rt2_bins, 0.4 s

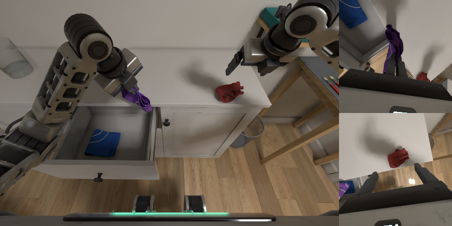R 476 -242 970, 43 -1 -90, -2 -100 0, 100. L 436 115 933, 35 -13 -93, 67 -66 34, 5. Base. Head 0 54. Camera 113 0 1251, 58 0 -81, 0 -100 0

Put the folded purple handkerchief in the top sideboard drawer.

0 128 128 128 128 128 128 24 120 164 126 148 145 93 250 128 128 128 128 128
